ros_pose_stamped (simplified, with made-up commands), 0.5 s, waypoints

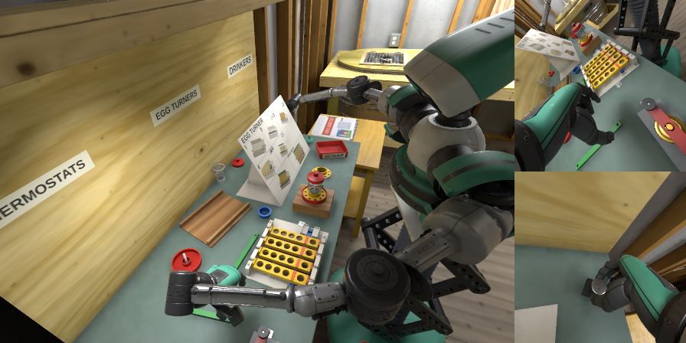R 538 -678 46, 15 15 -98, 70 -71 0, 29, tips 15 24 124, 21 68 126, 4 68 125, -12 61 122, -28 63 109. L 546 340 114, 0 1 -100, 34 94 1, 46, tips 15 -5 124, 15 -88 125, 6 -44 74, -10 -40 66, -22 -39 59. Base. Camera 397 648 754, 16 -79 -60, -99 -15 -7
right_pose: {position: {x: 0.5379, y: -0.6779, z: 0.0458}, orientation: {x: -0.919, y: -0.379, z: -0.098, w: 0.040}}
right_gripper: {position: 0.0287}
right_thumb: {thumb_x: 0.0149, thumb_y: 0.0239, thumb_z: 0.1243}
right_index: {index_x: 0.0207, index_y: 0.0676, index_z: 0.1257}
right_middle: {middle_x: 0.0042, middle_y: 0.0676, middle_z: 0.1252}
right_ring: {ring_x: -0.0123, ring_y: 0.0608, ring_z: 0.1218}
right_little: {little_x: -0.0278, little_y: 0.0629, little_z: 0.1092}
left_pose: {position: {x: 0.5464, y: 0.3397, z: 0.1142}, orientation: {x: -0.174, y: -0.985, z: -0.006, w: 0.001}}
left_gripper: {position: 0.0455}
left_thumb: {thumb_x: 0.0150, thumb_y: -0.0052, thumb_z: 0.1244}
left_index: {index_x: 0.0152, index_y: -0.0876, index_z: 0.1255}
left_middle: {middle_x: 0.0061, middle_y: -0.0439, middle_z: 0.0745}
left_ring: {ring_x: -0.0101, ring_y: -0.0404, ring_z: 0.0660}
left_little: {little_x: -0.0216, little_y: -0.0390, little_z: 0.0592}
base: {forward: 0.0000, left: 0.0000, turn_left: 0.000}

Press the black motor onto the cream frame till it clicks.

right_pose: {position: {x: 0.5345, y: -0.6852, z: 0.0839}, orientation: {x: -0.943, y: -0.317, z: -0.075, w: 0.071}}
right_gripper: {position: 0.0137}
right_thumb: {thumb_x: 0.0169, thumb_y: 0.0359, thumb_z: 0.1222}
right_index: {index_x: 0.0206, index_y: 0.0602, index_z: 0.1239}
right_middle: {middle_x: 0.0044, middle_y: 0.0652, middle_z: 0.1243}
right_ring: {ring_x: -0.0123, ring_y: 0.0615, ring_z: 0.1218}
right_little: {little_x: -0.0277, little_y: 0.0635, little_z: 0.1092}
left_gripper: {position: 0.0456}
left_thumb: {thumb_x: 0.0149, thumb_y: -0.0050, thumb_z: 0.1244}
left_index: {index_x: 0.0152, index_y: -0.0877, index_z: 0.1255}
left_middle: {middle_x: 0.0061, middle_y: -0.0439, middle_z: 0.0737}
left_ring: {ring_x: -0.0102, ring_y: -0.0405, ring_z: 0.0652}
left_little: {little_x: -0.0209, little_y: -0.0390, little_z: 0.0586}
base: {forward: 0.0000, left: -0.0001, turn_left: 0.000}
